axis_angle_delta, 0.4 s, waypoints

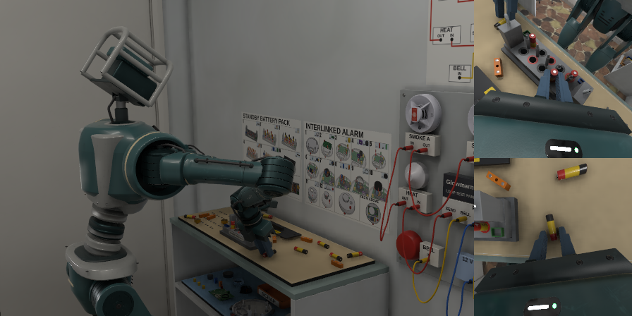R 406 -174 31, 42 9 -90, 22 -98 0, 24. L 457 41 59, -66 -45 -60, -57 82 -1, 13. Base. Camera -473 -1561 646, 48 85 -19, 87 -50 -3

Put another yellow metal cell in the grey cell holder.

right position: 0.0 0.0 0.0; gripper: 0.0
left position: 0.0 0.0 0.0; gripper: 2.8
base: 0.0 0.0 0.0
